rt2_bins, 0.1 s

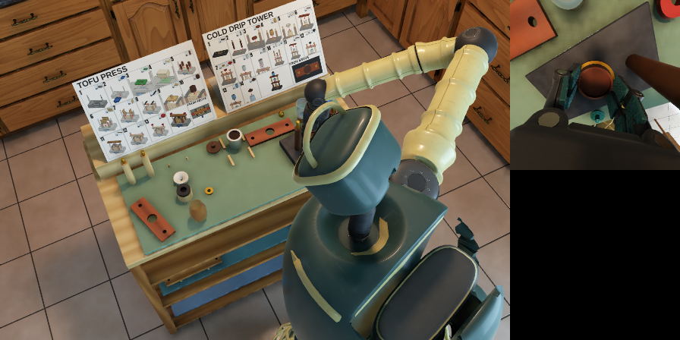R 537 -451 69, 0 1 -100, -88 -48 0, 56. Base. Camera -193 465 1627, 42 -36 -83, -71 -70 -6

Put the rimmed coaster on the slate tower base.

0 128 128 127 128 128 128 142 128 128 128
